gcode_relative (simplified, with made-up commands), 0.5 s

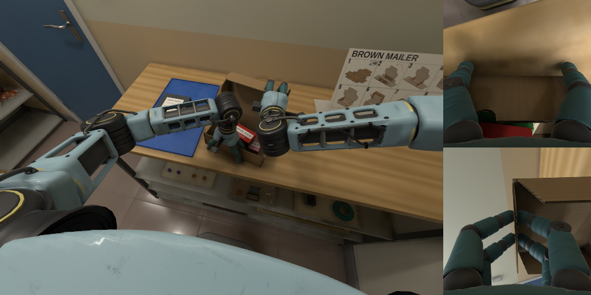R 565 -35 1084, 97 2 -24, -24 7 -97, 0, tips 19 -9 127, 19 4 127, -19 5 127, -19 -8 128. L 451 82 874, -2 1 -100, 25 97 0, 112, tips 18 66 131, 19 -66 131, -19 -66 131, -19 67 131. Base. Head 14 57. Camera 115 16 1428, 53 13 -84, 24 -97 0

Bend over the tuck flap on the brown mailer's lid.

T1 G91 G1 X-15.8 Y3.8 Z-15.8 A0.5 B1.3 C-0.3 S2.2
T1 M100 (thumb) -0.1 -16.9 7.0
T1 M100 (index) 0.0 22.1 12.8
T1 M100 (middle) 0.0 23.7 13.5
T1 M100 (ring) 0.0 -27.7 15.5
T2 M100 (ring) 0.0 -1.1 0.0
